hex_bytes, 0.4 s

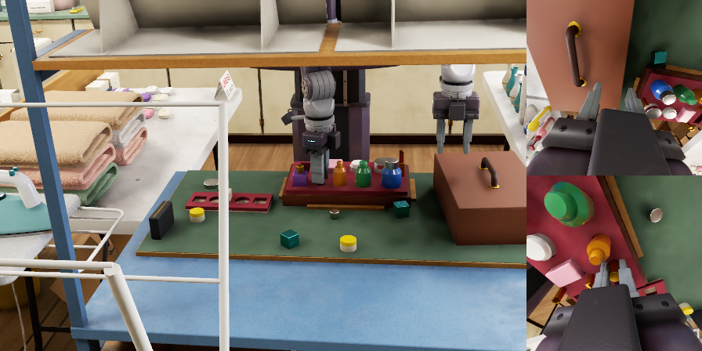R 97 677 1511, -1 100 1, -43 0 -90, 19. L 392 592 1444, 0 100 0, -99 0 17, 45. Base. Camera 750, -2 40 91, 100 6 0

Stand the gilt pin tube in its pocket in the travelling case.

7FD8088037E97F88006BD80080080080080080085D800800800
